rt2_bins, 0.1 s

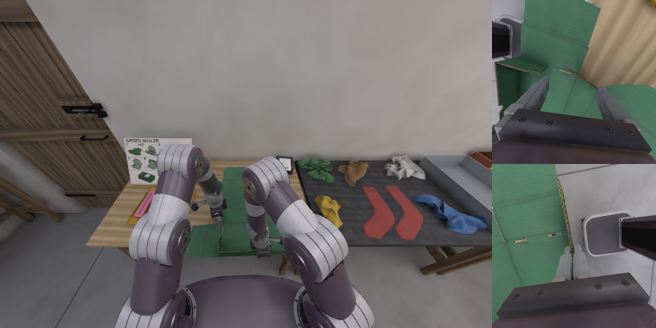R 285 -89 62, 0 -21 -98, -100 -2 0, 6. L 432 127 108, 0 0 -100, 99 16 0, 90. Base. Camera 24 -1 843, 73 -1 -69, -1 -100 0

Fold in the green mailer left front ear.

0 128 128 128 128 128 128 254 122 128 124 128 128 129 11 128 128 128
